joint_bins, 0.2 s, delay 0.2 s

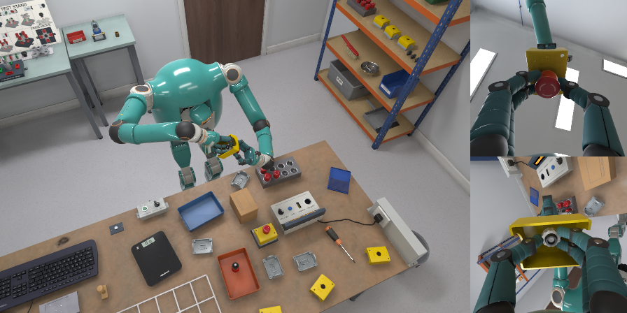R joints 113 55 -67 84 -52 67 -13, 508 17 442, 7 70 -71, -34 -65 -68, 19, tips 0 -16 143, 12 20 146, -12 19 146. L joints 50 23 -16 80 -15 62 11, 512 44 408, -6 -70 72, 96 -23 -14, 23, tips 0 21 144, 12 -19 145, -12 -20 146. Torso joints 467. Base. Camera 1306 -321 1564, -53 25 -81, 41 91 1

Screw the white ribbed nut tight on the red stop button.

136 129 115 127 138 124 198 8 128 128 128 128 128 128 128 128 128 126 116 144 128 108 135 64 16 128 122 122 128 133 125 128 132 125 128 128 128 128
